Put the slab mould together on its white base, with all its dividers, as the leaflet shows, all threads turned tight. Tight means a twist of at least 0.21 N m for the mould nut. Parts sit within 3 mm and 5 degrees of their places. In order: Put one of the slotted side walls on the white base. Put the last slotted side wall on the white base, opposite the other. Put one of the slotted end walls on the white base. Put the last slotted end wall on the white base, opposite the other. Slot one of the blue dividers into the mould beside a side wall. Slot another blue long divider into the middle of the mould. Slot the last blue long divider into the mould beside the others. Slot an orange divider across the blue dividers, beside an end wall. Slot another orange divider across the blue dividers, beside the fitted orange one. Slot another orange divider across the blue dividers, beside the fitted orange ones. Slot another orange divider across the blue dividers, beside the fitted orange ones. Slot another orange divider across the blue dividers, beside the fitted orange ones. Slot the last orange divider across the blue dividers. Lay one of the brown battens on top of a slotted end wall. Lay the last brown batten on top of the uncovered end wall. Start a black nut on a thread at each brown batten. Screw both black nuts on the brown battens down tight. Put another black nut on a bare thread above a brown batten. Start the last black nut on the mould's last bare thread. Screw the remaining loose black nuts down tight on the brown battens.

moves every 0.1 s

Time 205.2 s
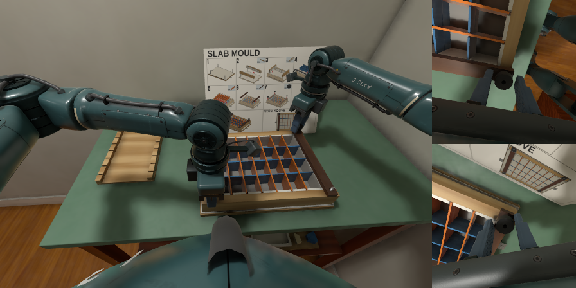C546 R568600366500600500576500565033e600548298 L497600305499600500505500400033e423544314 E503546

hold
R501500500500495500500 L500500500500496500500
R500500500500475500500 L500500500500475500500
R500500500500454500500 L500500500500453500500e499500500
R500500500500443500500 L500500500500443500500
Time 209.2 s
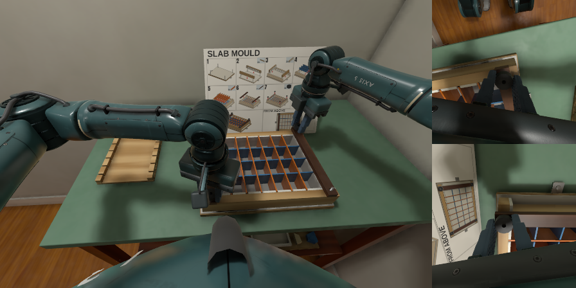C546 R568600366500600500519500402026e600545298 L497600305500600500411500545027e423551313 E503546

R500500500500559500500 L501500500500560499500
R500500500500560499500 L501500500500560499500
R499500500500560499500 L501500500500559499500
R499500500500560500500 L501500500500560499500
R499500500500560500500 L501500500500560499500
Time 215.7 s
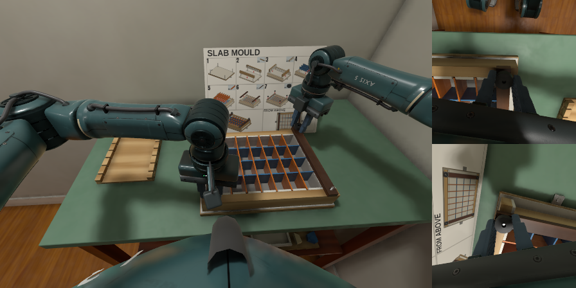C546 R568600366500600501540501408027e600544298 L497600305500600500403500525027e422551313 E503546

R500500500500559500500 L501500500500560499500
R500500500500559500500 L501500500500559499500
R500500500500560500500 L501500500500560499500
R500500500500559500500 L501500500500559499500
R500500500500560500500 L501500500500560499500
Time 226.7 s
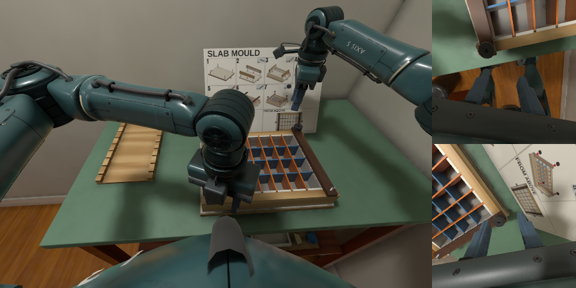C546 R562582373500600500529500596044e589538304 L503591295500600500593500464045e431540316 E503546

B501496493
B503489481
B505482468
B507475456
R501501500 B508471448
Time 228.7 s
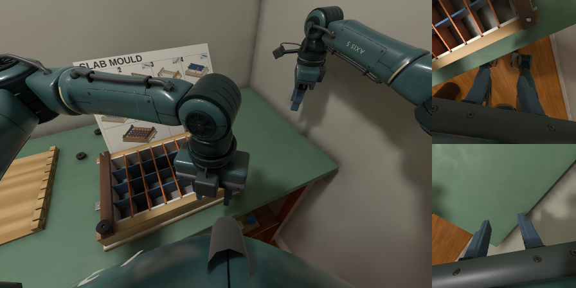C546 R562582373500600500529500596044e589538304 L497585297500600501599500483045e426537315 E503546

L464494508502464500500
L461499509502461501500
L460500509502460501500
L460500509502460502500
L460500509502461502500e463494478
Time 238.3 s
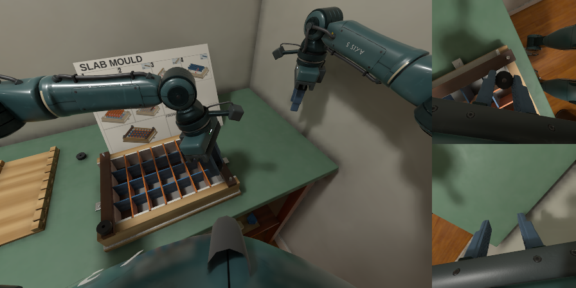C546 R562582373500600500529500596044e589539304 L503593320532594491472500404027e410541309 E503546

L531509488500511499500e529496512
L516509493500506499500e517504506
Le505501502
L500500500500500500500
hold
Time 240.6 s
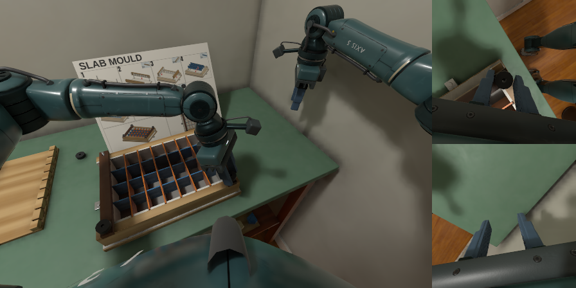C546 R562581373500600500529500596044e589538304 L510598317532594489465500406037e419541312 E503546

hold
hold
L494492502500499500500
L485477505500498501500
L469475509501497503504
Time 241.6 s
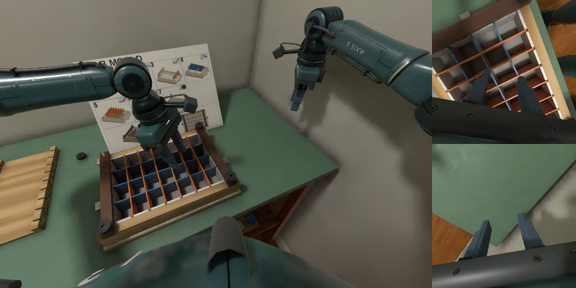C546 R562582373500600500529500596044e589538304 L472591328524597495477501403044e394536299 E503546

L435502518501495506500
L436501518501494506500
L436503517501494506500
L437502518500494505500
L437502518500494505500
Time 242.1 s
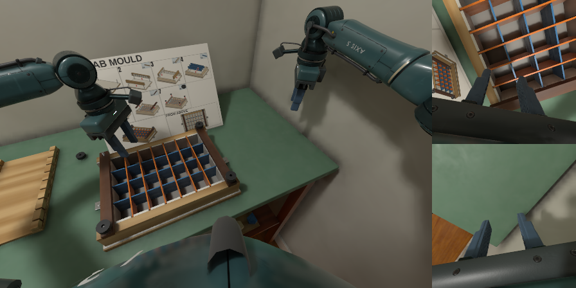C546 R562582373500600500529500596044e589538304 L438592337515599498488500401044e380537284 E503546

L437502518501494506500e488496481
L436501518501494506500
L436501518501495506500
L436502517500495506500
L437502517500494506500
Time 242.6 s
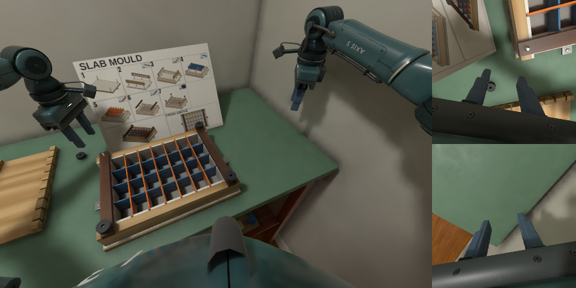C546 R562582373500600500529500596044e589538304 L403593347505600500498500400044e375537276 E503546

L444506515500495505500
L457515512500496504500
L474523508
L488527504501499502500
L497522501e500503501
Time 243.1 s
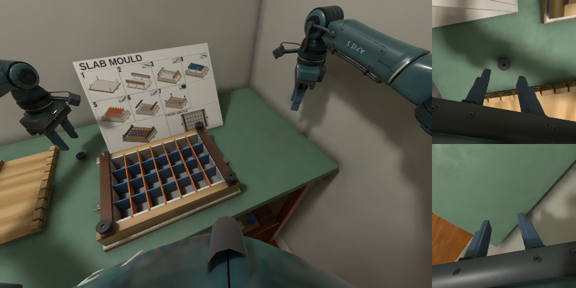C546 R562582373500600500529500596044e589538304 L386603351500600500503500400044e376540277 E503546

L501511500
hold
hold
L500500500
L500508500
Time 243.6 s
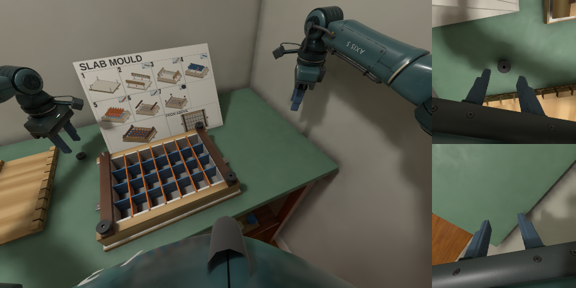C546 R562582373500600500529500596044e589538304 L386605351500600501503501400044e376540277 E503546

L500524500
L501532500
L500531500500500499500
L500521500
L500509500500500500500
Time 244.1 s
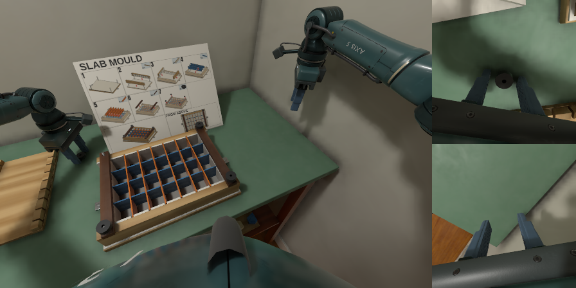C546 R562582373500600500529500596044e589538304 L386619351501600500503500400044e377544279 E503546

hold
hold
L500500500500500500460
L500500500500500500460
L500500500500500500460
L500500500500500500466
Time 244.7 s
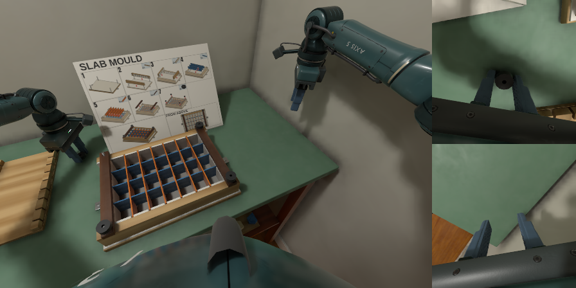C546 R562582373500600500529500596044e589538304 L386619351500600500503500400028e377544279 E503546

hold
hold
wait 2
R496501496500489500496 L500480500
R493501492500476500500 L500459500
R491502489500468500500 L503444500500499500500e495482495
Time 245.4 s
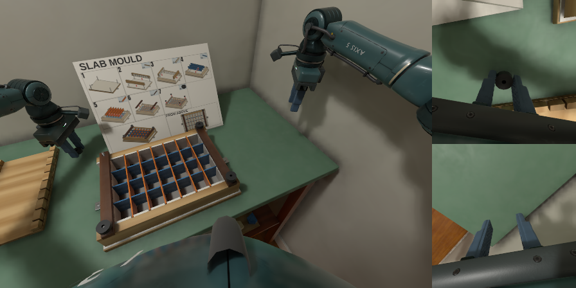C546 R560582372500600500512500599040e591539304 L386610351500600501503501400027e376542278 E503546

R489502488500464500500 L509443497500496500500e497481494
R488502488500462501500 L528459489500488500500e496487492
R488502487500461501500 L546479481500480499500e496494492
R489502487500461500500 L556493477499476499500e498498496
R489503487500461500500 L557500476499476499500e500499500
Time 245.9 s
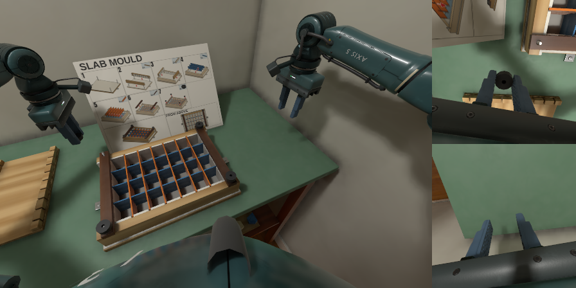C546 R554583365500600501445499583040e594540302 L404592344501600501529501404027e375536275 E503546

R488503487499461500500 L546507481500481499500
R488502488499462500500 L531511487500487498500
R488502488500461500500 L516509493500493499500
R488502487500461501500
R489502487500462501500
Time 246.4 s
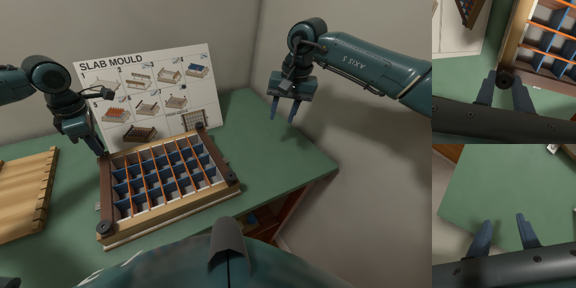C546 R548585358500600500403500525040e596541301 L418595338502600501549501413027e375537276 E503546

R488502487500462500500
R488502488500461500500
R488502488500461500500
R488502487500462500500
R488502487499461500500
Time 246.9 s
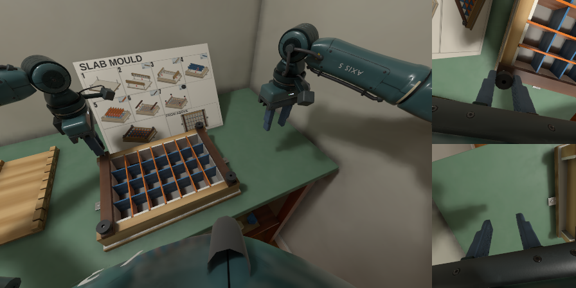C546 R541586351500600500411500455040e596541301 L418595338502600501548500413027e375537276 E503546

R488502487499461501500
R488502488500461501500
R489502488500461500500
R489503487500461500500
R488503487500462500500
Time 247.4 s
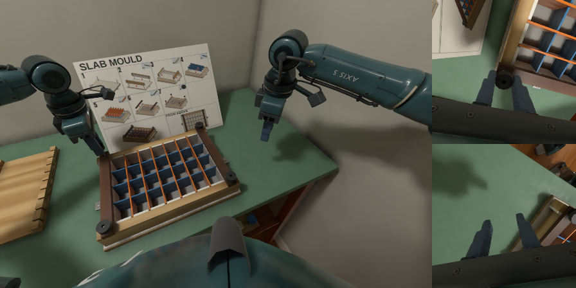C546 R535587344500600500465500406040e596542301 L418595338502600501548500413027e375537276 E503546

R489502487500462500500
R488502487499461500500
R488502488499461501500
R488503488500461501500
R489502487500462500500
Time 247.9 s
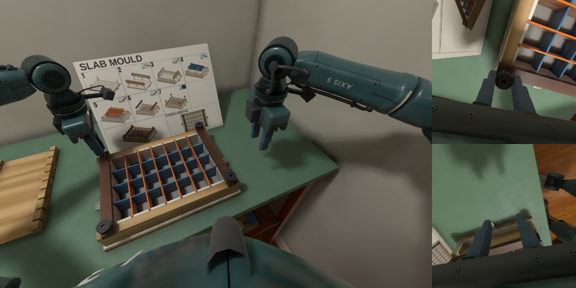C546 R528588337500600500536500407040e594543302 L418595338502600501548500413027e375537276 E503546

R489502487500461500500
R488502488500461500500
R488502487500461500500
R489502487500462500500
R488502487500461500500
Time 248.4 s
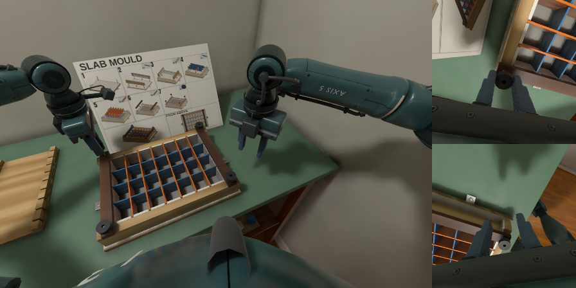C546 R522589330500600500589500454040e592543303 L418595338502600501548500413027e375537276 E503546

R488502488499461500500
R488502488499461500500
R489502487500461501500
R489502487500462501500
R489503488500462500500
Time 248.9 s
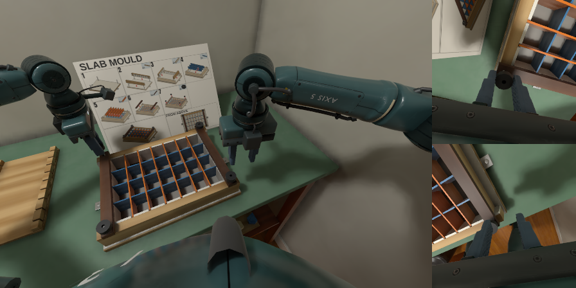C546 R516590324500600500597500525040e588544305 L418595338502600501548500413027e375537276 E503546

R488503488500461500500
R488503487500462500500
R490505489500468500500
R493506492500475500500
R496504496500486500500
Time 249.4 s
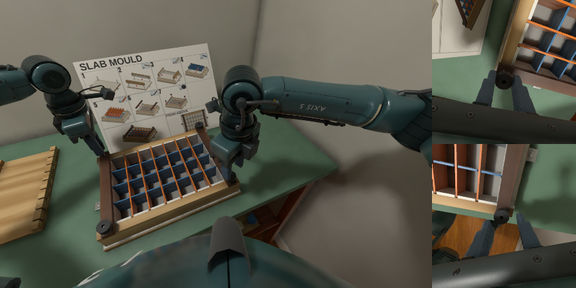C546 R510593318500600501563499578040e584545306 L418595338502600501548500413027e375537276 E503546

hold
hold
hold
L501501500500500499500
L501503500
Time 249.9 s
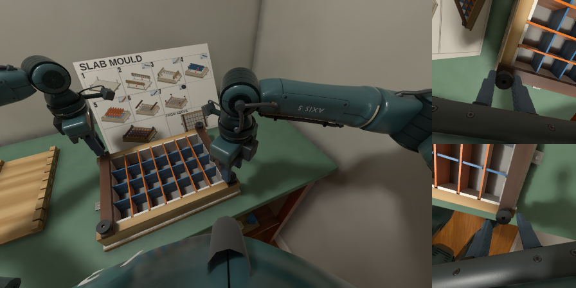C546 R510593317500600501560499580040e584545306 L418595338502600501548500413027e375537275 E503546

L501505500
L500506500
L500507500
L500506500
hold
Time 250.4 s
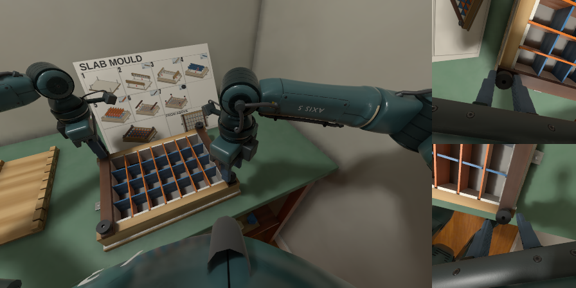C546 R510593317500600500560500580040e584545306 L418599338502600501548500413027e375538276 E503546

L500501500
hold
L500500500
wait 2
R500507500
R500513500
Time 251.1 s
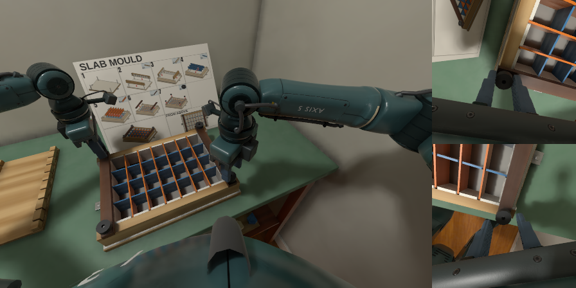C546 R510594317500600501560499580040e584546306 L418599338502600501548500413027e375538276 E503546

R500515500
R500513501500500501460
R500508500
hold
hold
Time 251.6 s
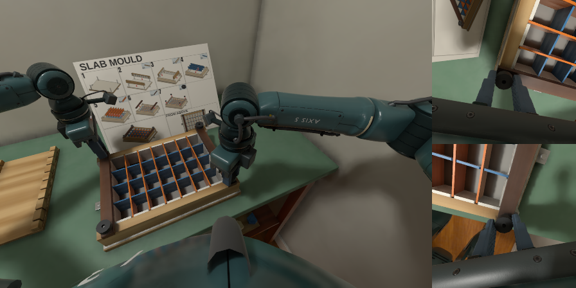C546 R510599317499600500560500580027e584549306 L418599338502600501548500413027e375538276 E503546

hold
L500501500
R500500501500504499500 L500501500500504500500
R500500501500524499500 L501501499500524500500
R500500501500545499500 L500501500500545500500
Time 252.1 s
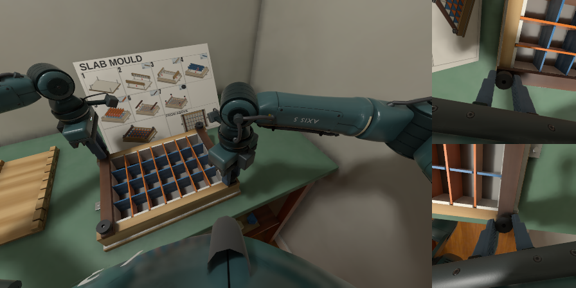C546 R510599317500600500577500564026e584549306 L418599338502600501526501403027e375538276 E503546

R501500501500555499500 L500501499499556499500e502499501
R501500501500557499500 L500500499499558499500
R501500501501558499500 L500500499500559500500
R501500501501558499500 L500500499500559500500
R501500501500558499500 L500500499499559500500e502499502
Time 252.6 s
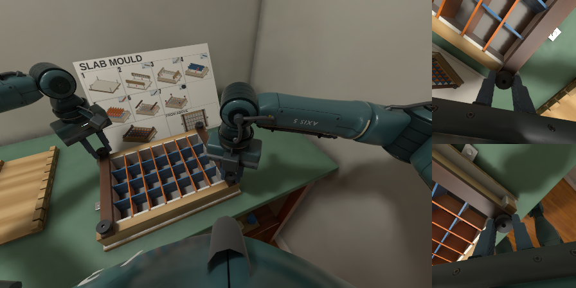C546 R510599317499600500593501464026e584551305 L418599338502600499427501432027e376539277 E503546

R501500501500558499500 L500500498499559500500
R501500501500557499500 L500500498499559499500
R501500501500557499500e499503500 L499500499499558500500e501498501
R501500501499557499500 L499500499500558500500
R501500501499557499500 L499500499500558500500
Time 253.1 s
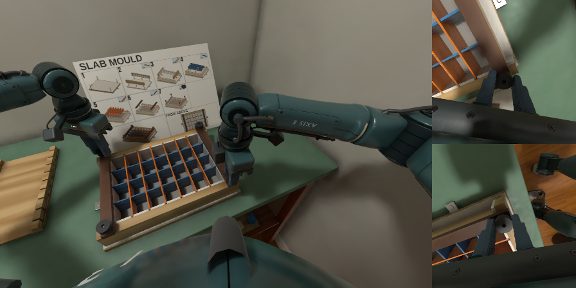C546 R510599317499600500515500401026e584553305 L418599338499600498406500533027e376538278 E503546

R501500501499557498500 L499500499499559500500
R501500501499558499500 L499500499499559500500e500499499
R501500501500557499500 L499500499499558499500
R501500500500557499500 L499500499499558499500
R501500500500557499500 L499500500500558500500
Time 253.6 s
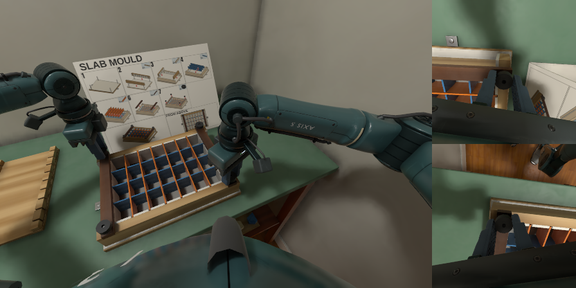C546 R510600317500600500421499439026e583556305 L418599338498600500486500599027e376538278 E503546

R501500500500558499500e501498500 L499500500500559500500e500498499
R501500500500557499500e502493501 L499500500499558500500
R501500500500557499500 L499500500500558500500
R501500500499557499500 L499500500500558500500
R501500500499557499500 L500500500500558500500
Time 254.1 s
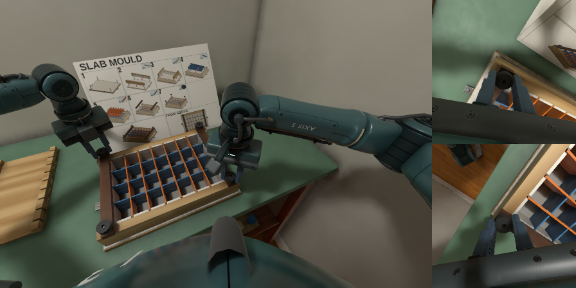C546 R510600317499600500408499539026e583557304 L418599338498600502581500558027e376538277 E503546

R500500500500557499500e499503500 L500500500500559500500e499498498
R500500500500557499500 L500500500499559500500
R500500500499556499500 L500500500499558499500
R500500500499552499500 L500500500500554499500
R500500501499534499500 L500500500500535500500
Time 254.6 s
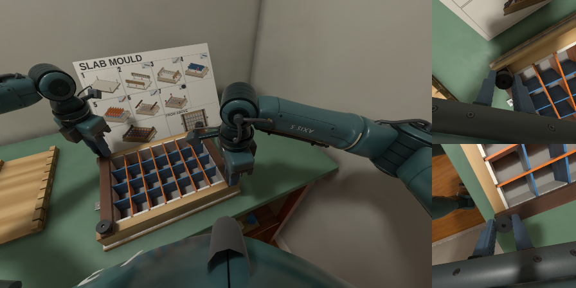C546 R510599317499600500482500598026e583559304 L418599338501600502592500461027e375538276 E503546

hold
R500500501500502500500 L500500500500502500500
hold
hold
R500500501500500500510 L500500500500500500510
R500500501500500500507 L500500500500500500507
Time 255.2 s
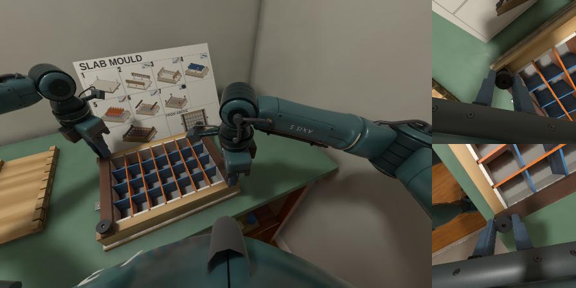C546 R510599317500600500488500599026e582560304 L418599338501600502590500457032e375539276 E503546

hold
hold
hold
hold
hold
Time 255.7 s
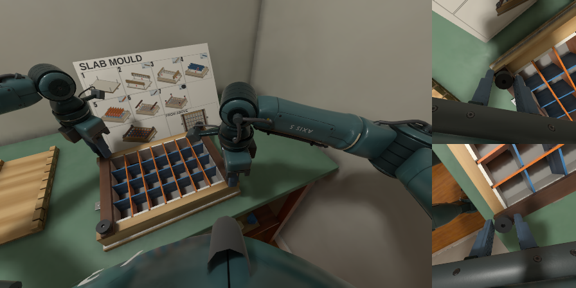C546 R510599318500600500488500599033e582560304 L418599338501600502590500457034e375539276 E503546

hold
R500500499500495500500 L500500500500496500500
R500500499500475500500 L500500500499475500500e501497501
R500500500500453501500 L500500499498453500500
R500500500500443501500 L500500499498443501500
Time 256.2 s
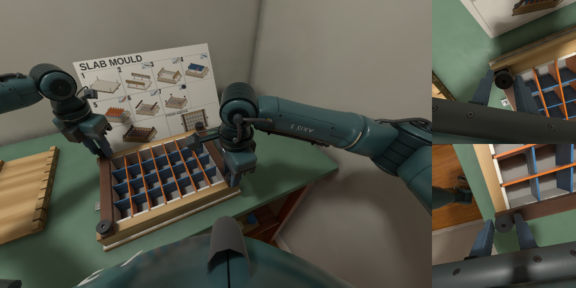C546 R510600318499600500453500589033e583558304 L418599338500600501600500491034e375538276 E503546

R500500500500441500500 L499500500499441501500
R500500500500441500500 L499501500500441501500e501497500
R500500500500441500500 L500500500500441500500
R500500500500441501500 L501499500500441500500
R500500500500440501500 L500500499500441501500
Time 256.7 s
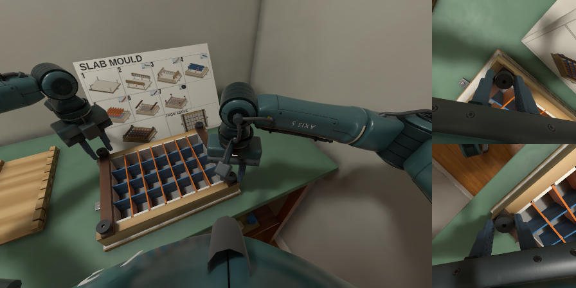C546 R510600318500600500400500498033e583555305 L418599338500600500553500585034e376538277 E503546

R500500500500441500500 L500500500500441501500
R500500500500441500500 L500501500500441500500e500499499
R500500500500440501500 L500501500500440500500
R500500500500440501500 L500500500500440501500
R500500500500441500500 L500499500500441501500
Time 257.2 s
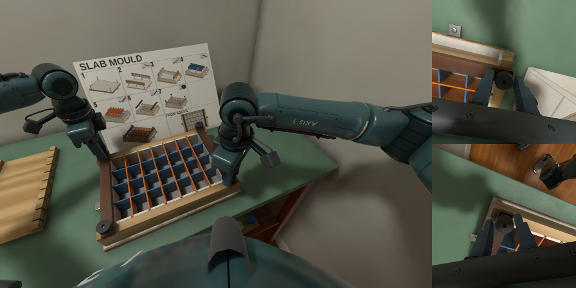C546 R510600317500600500457500410033e584552305 L418599338500600499448500585034e376538277 E503546

R500500500500441500500 L500500500500441500500e501498500
R500500500500441501500 L500500500500441500500
R501500500500440501500 L500500500500440500500
R500500500500441500500 L500500500500441500500
R500500500500441500500 L500500500500441501500e500498499
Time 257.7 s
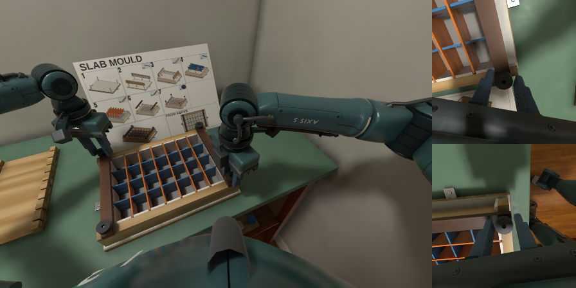C546 R510600317500600500562500421033e584549306 L418600338501600499400501492034e376539277 E503546

R500500500500441500500 L500500500500440501500
R501500500500440501500 L501500500500440500500
R500500500500440501500 L500501499500441500500
R500500501500441500500e502498500 L500500500500441500500e500498499
R500500500500440500500 L500500500500440500500
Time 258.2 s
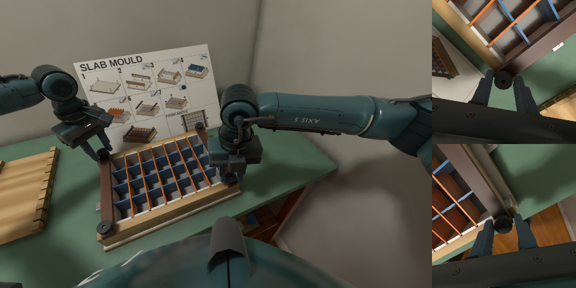C546 R510600318500600500598500520033e584547306 L418600338501600500463500407034e376539277 E503546

R500500500500440500500 L500499501500440501500
R500500500500441500500 L500500500500441501500
R500500500500446500486e501498500 L500500500500445500486e500498500
R499500500500465500500 L500500500500465500500
R500500501500487500500 L500500500500487500500
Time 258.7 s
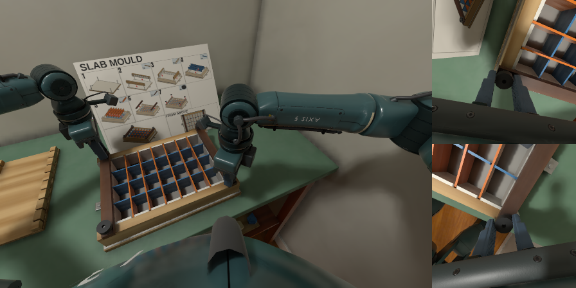C546 R510600317500600500540500592027e584546306 L418600338501600500555500416027e376538277 E503546

hold
R500500501500505500500 L500500500500505500500
R500500501500525500500 L500500500500525500500
R501500501500547500500 L500500500500547500504
R501500501500559499500 L500500500500558500500
